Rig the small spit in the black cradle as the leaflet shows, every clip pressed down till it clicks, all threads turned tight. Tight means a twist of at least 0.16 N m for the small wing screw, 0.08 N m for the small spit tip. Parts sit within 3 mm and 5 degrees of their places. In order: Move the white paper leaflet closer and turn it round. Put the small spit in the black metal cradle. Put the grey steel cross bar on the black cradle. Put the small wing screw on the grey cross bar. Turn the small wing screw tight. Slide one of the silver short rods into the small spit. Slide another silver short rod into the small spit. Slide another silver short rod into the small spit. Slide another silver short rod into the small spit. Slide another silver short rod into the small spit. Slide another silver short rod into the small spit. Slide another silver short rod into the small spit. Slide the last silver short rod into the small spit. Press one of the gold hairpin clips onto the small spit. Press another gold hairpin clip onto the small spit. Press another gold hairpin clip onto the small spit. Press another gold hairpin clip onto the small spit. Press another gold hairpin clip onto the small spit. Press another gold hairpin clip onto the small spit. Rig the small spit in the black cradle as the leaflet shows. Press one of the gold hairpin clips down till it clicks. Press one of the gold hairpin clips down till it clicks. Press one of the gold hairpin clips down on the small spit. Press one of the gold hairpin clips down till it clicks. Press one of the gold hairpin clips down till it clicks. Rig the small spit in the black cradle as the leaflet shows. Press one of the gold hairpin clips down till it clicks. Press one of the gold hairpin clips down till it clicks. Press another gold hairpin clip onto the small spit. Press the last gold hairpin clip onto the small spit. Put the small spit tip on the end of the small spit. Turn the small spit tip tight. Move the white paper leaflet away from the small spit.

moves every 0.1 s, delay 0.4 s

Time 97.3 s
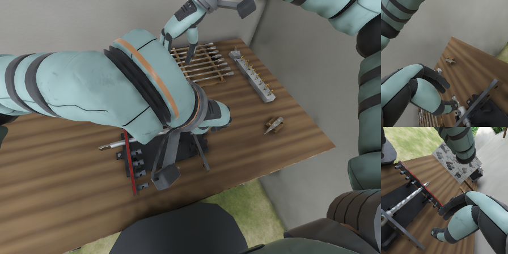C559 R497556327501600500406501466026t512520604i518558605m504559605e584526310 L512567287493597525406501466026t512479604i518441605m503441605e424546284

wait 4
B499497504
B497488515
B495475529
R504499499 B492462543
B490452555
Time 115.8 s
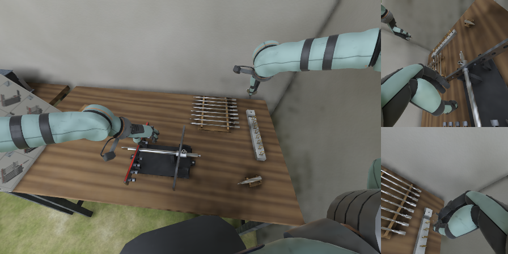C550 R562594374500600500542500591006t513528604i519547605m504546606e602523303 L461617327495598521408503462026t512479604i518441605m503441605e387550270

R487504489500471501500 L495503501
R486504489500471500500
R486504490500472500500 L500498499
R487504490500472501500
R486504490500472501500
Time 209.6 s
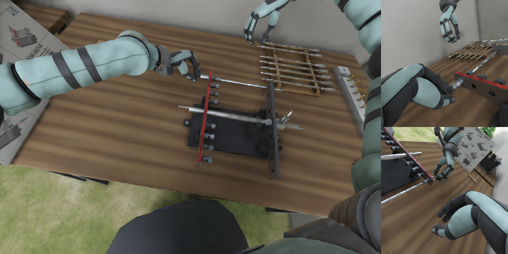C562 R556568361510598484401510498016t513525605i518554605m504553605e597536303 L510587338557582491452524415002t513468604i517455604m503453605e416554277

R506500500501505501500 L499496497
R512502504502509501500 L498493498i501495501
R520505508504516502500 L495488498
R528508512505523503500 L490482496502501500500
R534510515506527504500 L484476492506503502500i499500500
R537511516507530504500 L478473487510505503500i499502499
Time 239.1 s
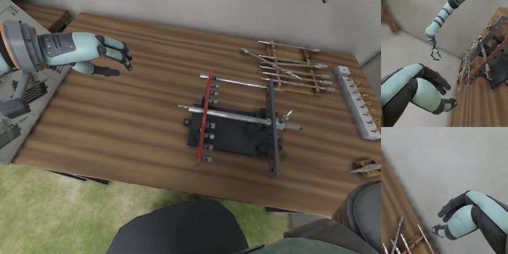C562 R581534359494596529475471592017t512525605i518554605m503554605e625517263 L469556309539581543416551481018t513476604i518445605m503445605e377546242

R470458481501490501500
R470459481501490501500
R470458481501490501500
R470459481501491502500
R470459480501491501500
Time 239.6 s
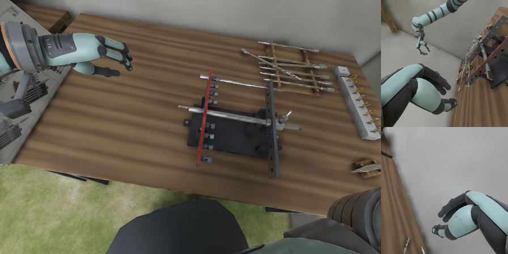C562 R564512349488595528458469585017t512525605i518554605m503554605e622517271 L469557309539581543416551481018t513476604i518445605m503445605e377546242

R471459480501490501500
R473463482501491501500
R477468485501493501500
R484477489500495501500
R491486493500497501500
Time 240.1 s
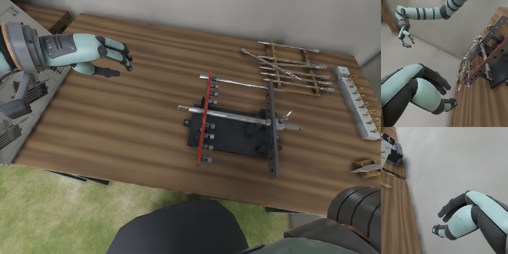C562 R548490339481594527443467576017t512525605i518554605m503554605e610511284 L469557309539581543416551481018t513476604i518445605m503445605e377546242

R496493496
R499497498501499500500
hold
R501499499500500500500
hold
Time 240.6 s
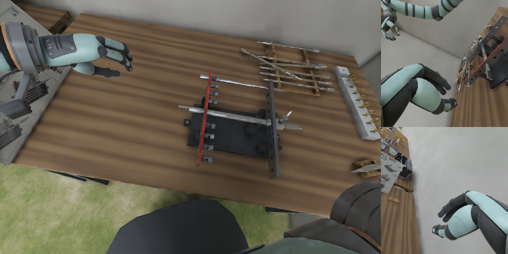C562 R537475332476594525435466568017t512525605i518554605m503554605e599503289 L469557309539581543416551481018t513476604i518445605m503445605e377546242

hold
L501499499
R501499499
L501499500
hold
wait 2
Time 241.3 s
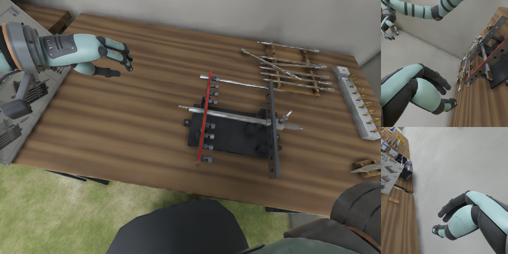C562 R537475332476594525435466567017t512525605i518554605m503554605e599503289 L469557309539581543416551481018t513476604i518445605m503445605e377546242

R500496497e500497498 L500496498e502506502
R501490496e500492496 L501490497e505512503
R501487496e500489497 L501487498e508513503
R500491499e500492499 L500492499e508512502
R499498501e499499502 L500499499e505512502
L500501500
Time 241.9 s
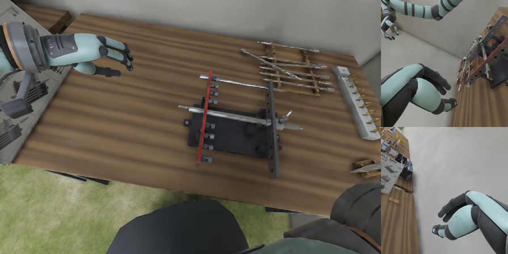C562 R537475332476594525435466567017t512525605i518554605m503554605e599502289 L469556309539581543416551481018t513476604i518445605m503445605e377547242

hold
hold
hold
R501498497 B500500498
B500499492
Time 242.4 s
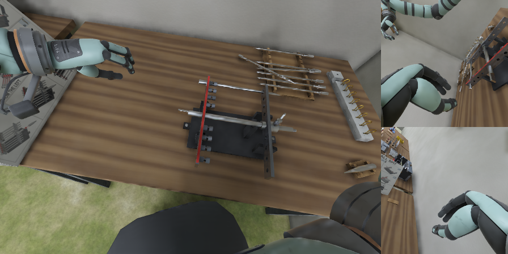C561 R536476334476594525435466567017t512525605i518554605m503554605e599503291 L469558312539581543416551481018t513476604i518445605m503445605e379557245

B500497484
B501494475
B501493465
B501491457
B500490450
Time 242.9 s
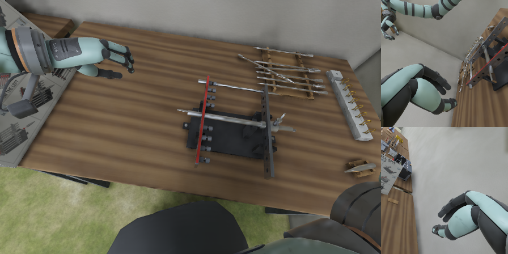C561 R536476334476594525435466567017t512525605i518554605m503554605e599503290 L469558312539581543416551481018t513476604i518445605m503445605e379556245

B500488443
B501487437
B501486431
B501485427
B501485424
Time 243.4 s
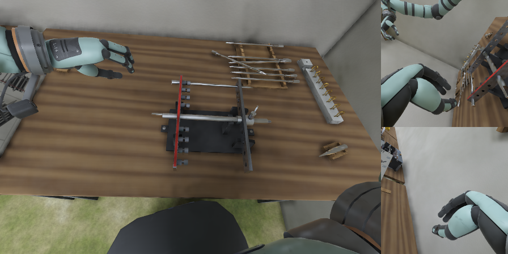C561 R536476334476594525435466567017t512525605i518554605m503554605e599503290 L469558312539581543416551481018t513476604i518445605m503445605e379556245

B500484422
L500498498 B500484421
B501484421
B501484422
B500484424
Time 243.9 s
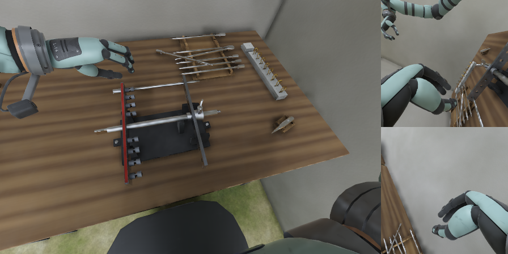C561 R536476334476594525435466567017t512525605i518554605m503554605e599503290 L469558312539581543416551481018t513476604i518445605m503445605e379556245

B500485428
B501486432
B501488437
B501489443
B501490450
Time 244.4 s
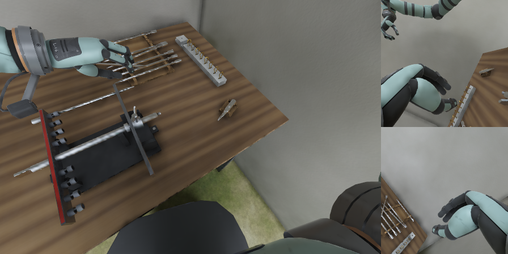C561 R536476334476594525435466567017t512525605i518554605m503554605e599503290 L469558312539581543416551481018t513476604i518445605m503445605e379556245

B500491458
B500493466
B500495475
B500497484
B500498492
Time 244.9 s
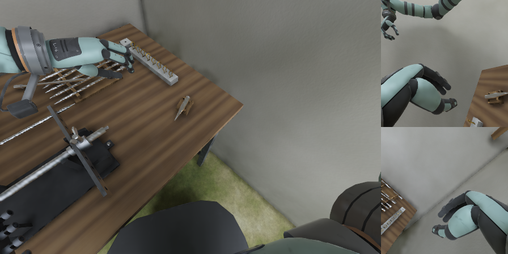C561 R536476334476594525435465567017t512525605i518554605m503554605e599503290 L469558312539581543416551481018t513476604i518445605m503445605e379556245

hold
hold
hold
hold
hold
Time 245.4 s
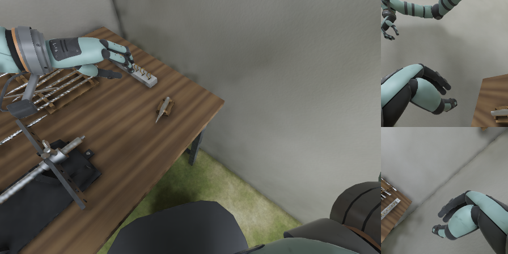C561 R536476334476594525435465567017t512525605i518554605m503554605e598503290 L469558312539581543416551481018t513476604i518445605m503445605e379556245

L495500499499498500500
L488503500498496500500
L479506501496493499500
L469509503494490499500
L461511504493488499500
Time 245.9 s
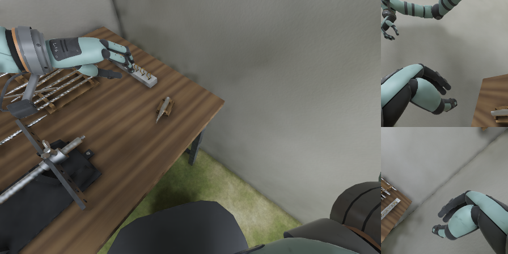C561 R536476334476594525435466567017t512525605i518554605m503554605e599503290 L468558312539581543416551480018t513476604i518445605m503445605e379556245

L455513504492486500500
L453514504491485500500
L453514505491485499500
L453514505491485499500
L454514505492485500500
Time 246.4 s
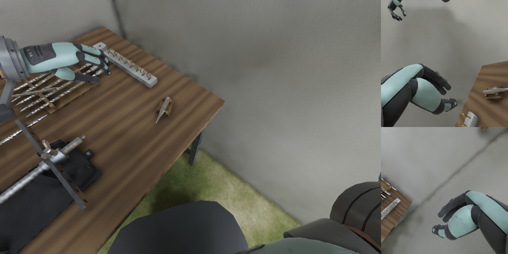C561 R536476334476594525435466567017t512525605i518554605m503554605e599503290 L452563314533585541422549461018t513476604i518445605m503445605e374555235

L454514505492485500500
L453514505491485500500
L453514505491485500500
L454514505491484499500
L454514505492484500500
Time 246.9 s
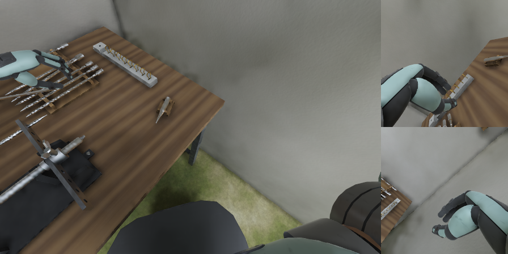C561 R536476334476594525435466567017t512525605i518554605m503554605e599503290 L425572316524591534439541433018t513476604i518445605m503445605e370550222

L453514505492485500500
L453513505491485500500
L454514505491485500500
L454514505491485500500
L453514505491485500500
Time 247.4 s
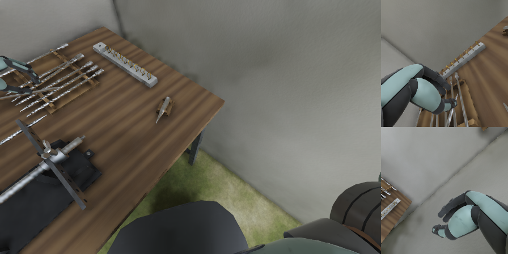C561 R536476334476594525435466567017t512525605i518554605m503554605e599503290 L398581319517596524462529412018t513476604i518445605m503445605e369547217

L454514506492485500500e503504518
L455514506492485500500
L459512506492486500500
L465509505493488500500
L476506503496492501500
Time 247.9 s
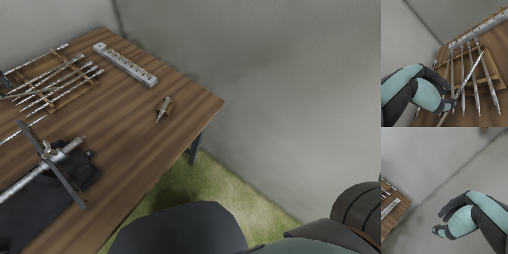C561 R536476334476594525435466567017t512525605i518554605m503554605e599503290 L372590322514598511490513401018t513476604i518445605m503445605e370548221

L487503502498495501500
L495501500499498501500
hold
hold
hold
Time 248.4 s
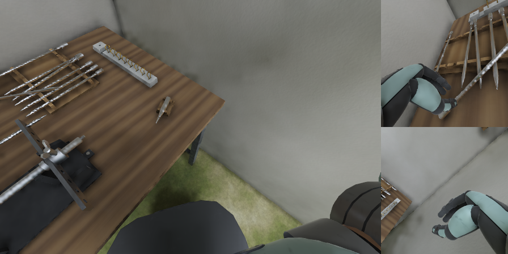C561 R536476334476594525435466567017t512525605i518554605m503554605e599503290 L353596324514599502511501401018t513476604i518445605m503445605e372551230

hold
L502497500
L503497500
hold
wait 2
L502500499
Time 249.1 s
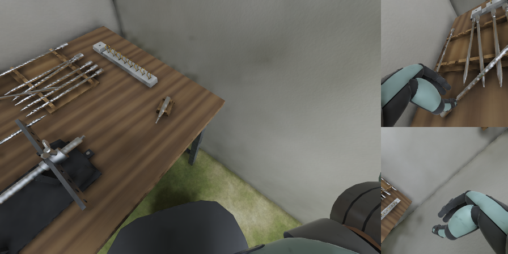C561 R536476334476594525435466567017t512525605i518554605m503554605e599503290 L352597324514599502512500401018t513476604i518445605m503445605e373551231

L503502499
L505505499
L506508499
L505510500
L503510500
L502507499
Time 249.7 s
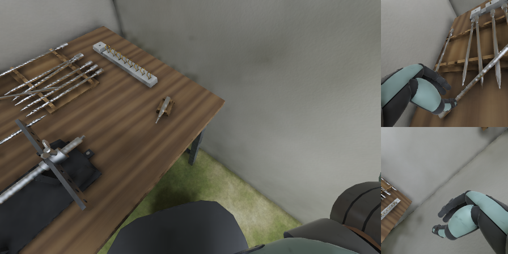C561 R536476334476594525435466567017t512525605i518554605m503554605e599503290 L353597324514599502512500401018t513476604i518445605m503445605e373551231

L502504499
hold
hold
Lt500497500i500503500m500503500
Lt500495500i500505500m500505500
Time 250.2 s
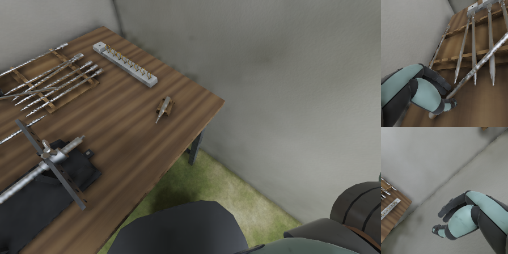C561 R536476334476594525435466567017t512525605i518554605m503554605e599503290 L354603324514599502512500401018t513476604i518445605m503445605e373554231

Li500505500m500505500
Lt500496500i500505500m500505500
Lt500496500i500505500m500505500
Lt500496500i500505500m500505500
Lt500496500i500506500m500506500
Lt500499499i500502499m500501499
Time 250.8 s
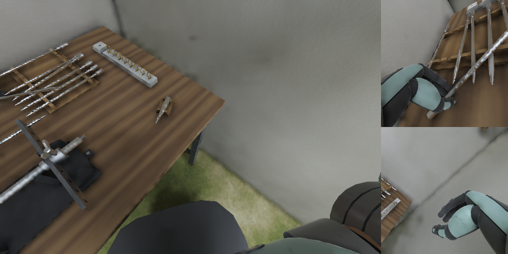C561 R536476334476594525435466567017t512525605i518554605m503554605e599503290 L354604325514599502512500401011t513473604i518449605m503449605e373554231

Lt500494498i500504498m500501499
Lt500493497
Lt500492498i499505498m500502499
hold
Lm501503499
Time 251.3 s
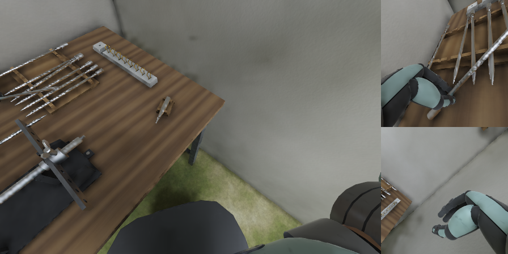C561 R536476334476594525435466567017t512525605i518554605m503554605e599503290 L354604325514599502512500401004t513471605i518454606m503454606e373554231

hold
hold
L500498499
L498497499
L495497498500499501500
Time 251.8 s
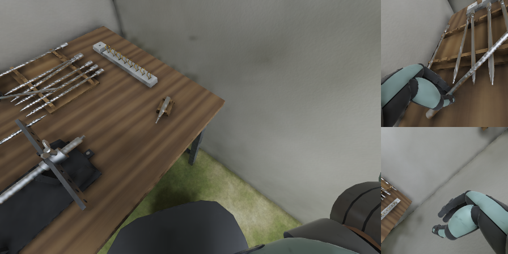C561 R536476334476594525435466567017t512525605i518554605m503554605e599503290 L354604325514599502512500401003t513469604i517454605m503454605e373554231

L493498498
L491498498500500501500
L490498498500500502500
L490499497499500502500
L491499497
